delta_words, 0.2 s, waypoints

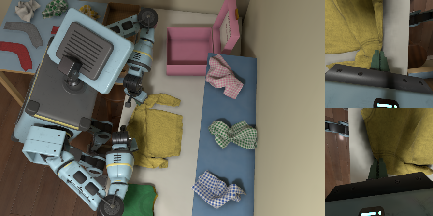R -176 1592 527, 7 100 -1, 95 -6 32, 3. L -136 1593 812, 8 100 0, -82 7 57, 2. Base. Camera 2399, -1 90 44, 100 1 0

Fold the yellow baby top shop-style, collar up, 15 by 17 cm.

R left 8 down 6 away 1 tipleft 1 open 1 L left 8 down 6 away 1 tipleft 1 close 2 B500500500
